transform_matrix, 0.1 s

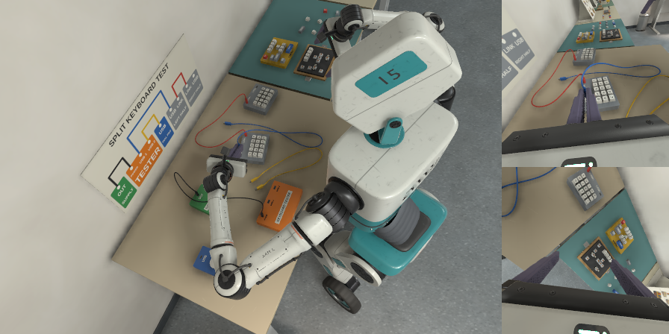R 488 -261 980, 41 -2 -91, 81 -45 37, 128. L 494 198 891, 47 -69 -55, -84 -54 -3, 6. Base. Camera -163 544 2017, 43 -25 -87, -69 -71 -14
right matrix: 0.419 0.812 0.406 0.488 0.892 -0.452 -0.018 -0.261 0.169 0.370 -0.914 0.980; gripper: 0.128
left matrix: 0.276 -0.838 0.471 0.494 -0.475 -0.545 -0.691 0.198 0.835 -0.033 -0.549 0.891; gripper: 0.006
base: 0.000 0.000 0.000

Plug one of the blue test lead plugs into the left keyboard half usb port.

right matrix: 0.420 0.812 0.406 0.488 0.892 -0.452 -0.019 -0.261 0.168 0.370 -0.914 0.980
left matrix: 0.295 -0.830 0.474 0.495 -0.439 -0.558 -0.704 0.204 0.849 -0.001 -0.529 0.868; gripper: 0.000
